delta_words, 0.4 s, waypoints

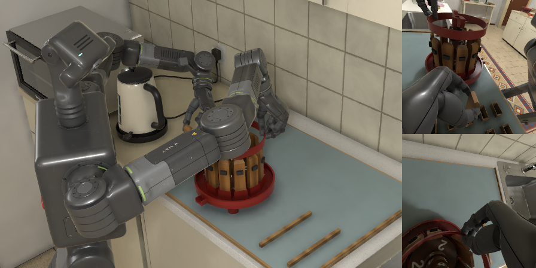R 112 980 1540, -32 95 1, 95 33 -2, 0, tips 14 39 124, 23 50 125, 5 52 124, -10 42 56, -22 42 51. L -103 1064 1706, -54 72 -44, -64 -1 77, 14, tips 15 -26 124, 15 -64 125, 7 -45 63, -10 -43 56, -22 -42 51. Base. Camera 1186, -4 53 84, 100 7 0

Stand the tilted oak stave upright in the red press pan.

R right 11 up 47 near 16 tipaway 0t508540476i495480490m500481489r500500501l501500500 L right 0 close 14t503473490i505527489m500500500r500500500l500500500
